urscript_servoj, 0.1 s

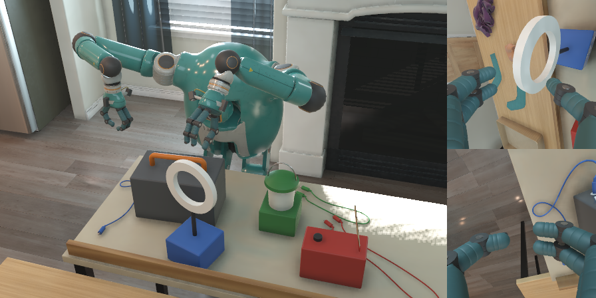R joints 81 107 -42 133 110 -90 -21, 344 -324 1024, 8 -2 -100, 28 96 0, 25, tips 0 -21 130, 12 20 131, -12 20 130. L joints 116 55 -52 85 77 -89 38, 630 105 1217, 61 -19 -77, -73 23 -64, 61, tips 0 39 146, 12 -39 147, -12 -38 147. Torso joints 436. Base. Camera 1776 566 2019, -79 -27 -56, -30 95 -3
servoj([1.4062, 1.8592, -0.7291, 2.3294, 1.9217, -1.5762, -0.3658]) # right
rq_move(205) # right
set_thumb([0.000, -0.021, 0.130]) # right
set_index([0.012, 0.020, 0.131]) # right
set_middle([-0.012, 0.020, 0.130]) # right
servoj([2.0284, 0.9594, -0.9015, 1.4914, 1.3447, -1.5553, 0.6700]) # left
rq_move(132) # left
set_thumb([0.000, 0.039, 0.146]) # left
set_index([0.012, -0.039, 0.147]) # left
set_middle([-0.012, -0.038, 0.147]) # left
set_torso([0.436])
set_base([0.000, 0.000, 0.0000])

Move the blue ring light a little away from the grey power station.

set_thumb([0.000, -0.022, 0.130]) # right
set_thumb([0.000, 0.040, 0.146]) # left
set_middle([-0.012, -0.039, 0.147]) # left
set_base([0.000, 0.000, -0.0002])
